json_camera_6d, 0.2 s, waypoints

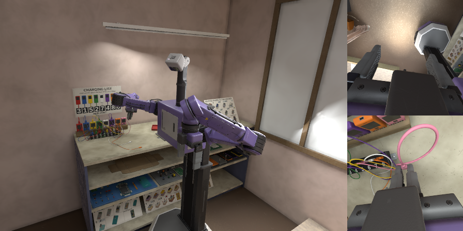R -402 21 1875, -30 82 48, 88 3 48, 11. L 57 171 803, -4 95 30, -51 -28 81, 94. Base. Camera 753, 4 -95 -30
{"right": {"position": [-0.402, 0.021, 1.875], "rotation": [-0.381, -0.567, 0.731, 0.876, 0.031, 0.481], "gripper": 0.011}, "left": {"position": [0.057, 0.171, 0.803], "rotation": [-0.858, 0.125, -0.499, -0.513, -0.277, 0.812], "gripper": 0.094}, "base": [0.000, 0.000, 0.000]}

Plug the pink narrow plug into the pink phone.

{"right": {"position": [-0.448, -0.019, 1.920], "rotation": [-0.365, -0.810, 0.459, 0.856, -0.097, 0.508], "gripper": 0.000}, "left": {"position": [0.057, 0.171, 0.803], "rotation": [-0.858, 0.125, -0.499, -0.513, -0.277, 0.812], "gripper": 0.094}, "base": [0.000, 0.000, -0.001]}
